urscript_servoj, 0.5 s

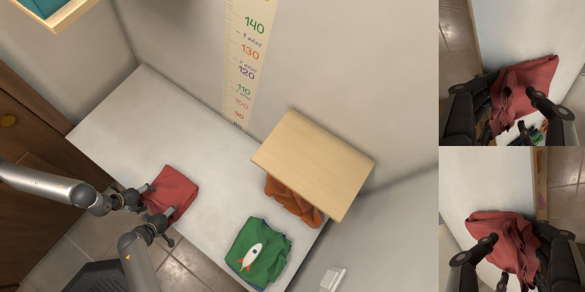R joints 103 19 -122 102 -51 -24 -6, 621 -62 38, 52 7 -85, -85 9 -51, 47, tips 0 -33 145, 23 32 147, 0 32 147, -23 32 147. L joints 85 30 -98 102 -57 -31 -31, 623 55 39, 51 -18 -84, 85 -3 52, 48, tips 0 33 145, 23 -32 147, 0 -32 147, -23 -32 147. Torso joints 654. Base. Camera 629 -296 1176, 28 21 -94, 62 -79 1
servoj([1.7954, 0.3302, -2.1269, 1.7815, -0.8988, -0.4225, -0.0999]) # right
rq_move(161) # right
set_thumb([0.000, -0.033, 0.145]) # right
set_index([0.023, 0.032, 0.147]) # right
set_middle([0.000, 0.032, 0.147]) # right
set_ring([-0.023, 0.032, 0.147]) # right
servoj([1.4907, 0.5249, -1.7168, 1.7719, -0.9972, -0.5339, -0.5407]) # left
rq_move(159) # left
set_thumb([0.000, 0.033, 0.145]) # left
set_index([0.023, -0.032, 0.147]) # left
set_middle([0.000, -0.032, 0.147]) # left
set_ring([-0.023, -0.032, 0.147]) # left
set_torso([0.654])
set_base([0.000, 0.000, 0.0000])

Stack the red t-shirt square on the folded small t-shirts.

servoj([1.7903, 0.3308, -2.1281, 1.7968, -0.9018, -0.4378, -0.0882]) # right
rq_move(189) # right
set_thumb([0.000, -0.027, 0.145]) # right
set_index([0.023, 0.025, 0.147]) # right
set_middle([0.000, 0.025, 0.147]) # right
set_ring([-0.023, 0.024, 0.146]) # right
servoj([1.4843, 0.5303, -1.7200, 1.7876, -0.9954, -0.5460, -0.5341]) # left
rq_move(186) # left
set_thumb([0.000, 0.027, 0.145]) # left
set_index([0.023, -0.025, 0.147]) # left
set_middle([0.000, -0.025, 0.147]) # left
set_ring([-0.023, -0.025, 0.147]) # left
